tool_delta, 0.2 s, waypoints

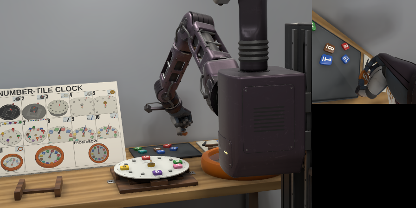R 76 424 1780, 24 97 -7, 28 0 96, 11, tips 14 22 91, 15 55 91, 6 37 55, -8 34 50, -18 34 45. Base. Camera 1276, -1 17 99, 100 4 0

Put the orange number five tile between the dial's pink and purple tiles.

R492441493507499523489t500510496i501490496m500500499r500500499l500501499 B500500500
